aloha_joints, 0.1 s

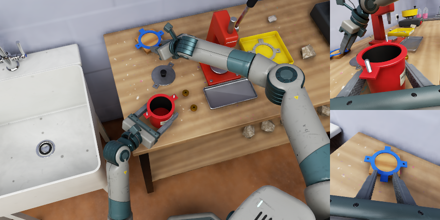R joints 85 3 -101 58 -116 38 40, 875 116 36, 61 37 -70, 52 -86 0, 43. L joints 3 9 2 129 -127 67 -31, 577 116 43, 69 -67 -26, -70 -72 0, 89. Torso joints 698. Base. Camera 76 168 1055, 44 -5 -90, -9 -100 1
[0.045, 0.151, 0.042, 2.256, -2.213, 1.169, -0.544, 0.69, 1.486, 0.058, -1.764, 1.013, -2.026, 0.662, 0.696, 0.34, 0.698, 0.000, 0.000, 0.000]

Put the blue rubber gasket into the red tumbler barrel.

[0.047, 0.151, 0.042, 2.257, -2.215, 1.174, -0.538, 0.62, 1.480, 0.057, -1.765, 1.012, -2.034, 0.657, 0.700, 0.34, 0.698, 0.000, 0.000, 0.000]
